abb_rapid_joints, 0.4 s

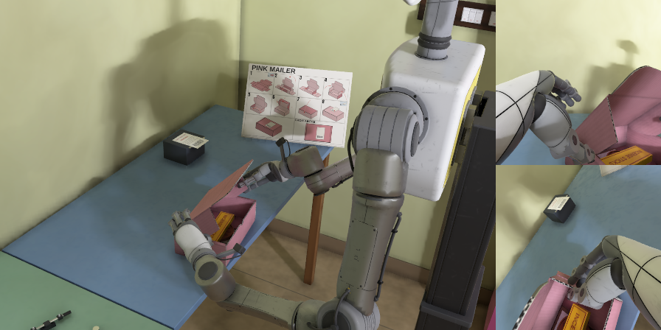R joints 11 33 -61 110 -27 -67 172, 546 -113 132, 66 60 -45, 45 -80 -41, 6, tips 16 36 135, 25 56 136, 7 60 136, -11 58 131. L joints -7 18 -14 85 -49 32 103, 538 159 142, 37 -81 -46, -80 -3 -59, 82, tips 11 -1 134, 25 -99 136, 7 -100 135, -11 -100 131. Torso joints 897. Base. Camera -113 1178 1051, 38 -77 -51, -89 -46 3
T_ROB_R: MoveAbsJ [11.1,33.5,-61.1,110.3,-26.6,-67.1,172.1], vmax, fine, tool0;
T_ROB_R: g_MoveTo 6.1;
T_ROB_R: Set_thumb [16.0,35.8,135.3];
T_ROB_R: Set_index [25.2,56.4,135.6];
T_ROB_R: Set_middle [7.3,59.8,136.3];
T_ROB_R: Set_ring [-11.2,58.2,130.9];
T_ROB_L: MoveAbsJ [-6.6,18.4,-13.9,85.4,-49.1,31.9,103.1], vmax, fine, tool0;
T_ROB_L: g_MoveTo 81.9;
T_ROB_L: Set_thumb [10.5,-1.5,134.1];
T_ROB_L: Set_index [25.0,-99.5,135.5];
T_ROB_L: Set_middle [6.7,-99.6,135.1];
T_ROB_L: Set_ring [-11.1,-100.4,131.1];
Set_torso [896.6];
Set_base [0.0,0.0,0.0];

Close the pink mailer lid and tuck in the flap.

T_ROB_R: MoveAbsJ [11.0,33.5,-61.1,110.2,-26.5,-66.7,172.2], vmax, fine, tool0;
T_ROB_R: g_MoveTo 0.1;
T_ROB_R: Set_thumb [18.3,43.8,133.4];
T_ROB_R: Set_index [24.6,53.8,134.7];
T_ROB_R: Set_middle [6.7,54.6,134.2];
T_ROB_R: Set_ring [-11.2,58.0,130.8];
T_ROB_L: MoveAbsJ [-4.6,17.2,-12.4,81.8,-48.5,37.6,95.2], vmax, fine, tool0;
T_ROB_L: g_MoveTo 81.7;
T_ROB_L: Set_thumb [10.8,-2.3,134.1];
T_ROB_L: Set_index [25.0,-99.4,135.6];
T_ROB_L: Set_middle [6.7,-99.5,135.2];
T_ROB_L: Set_ring [-11.1,-100.1,131.3];
Set_base [0.1,-0.1,0.0];
